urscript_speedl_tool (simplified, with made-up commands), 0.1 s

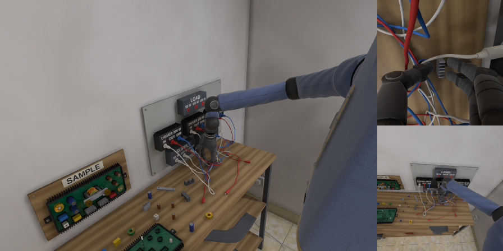R 59 717 1112, -14 97 18, -60 -23 77, 25, tips 0 -24 176, 15 23 178, -15 23 178. Base. Camera 750, -2 40 92, 100 6 0

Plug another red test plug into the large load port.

speedl(in_tool([0.000, 0.000, 0.000, 0.00, 0.00, 0.00]), a=5)
rq_move(205)
set_thumb([0.000, 0.000, 0.000])
set_index([0.000, 0.000, 0.000])
set_middle([0.000, 0.000, 0.000])
set_base([0.000, 0.000, 0.00])
